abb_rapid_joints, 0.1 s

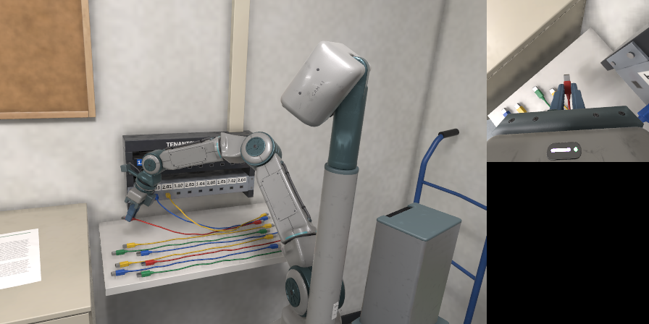R joints 17 45 50 79 -33 46 -4, 709 181 92, 33 27 -90, 62 -79 0, 13. Torso joints 373. Base. Camera -416 627 660, 74 -61 -30, -62 -78 5
MoveAbsJ [17.3,45.0,49.9,79.2,-32.6,46.3,-4.3], vmax, fine, tool0;
g_MoveTo 12.8;
Set_torso [372.7];
Set_base [0.0,0.0,0.0];

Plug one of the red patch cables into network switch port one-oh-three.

MoveAbsJ [14.1,39.1,43.1,81.4,-32.2,45.2,11.3], vmax, fine, tool0;
g_MoveTo 0.0;
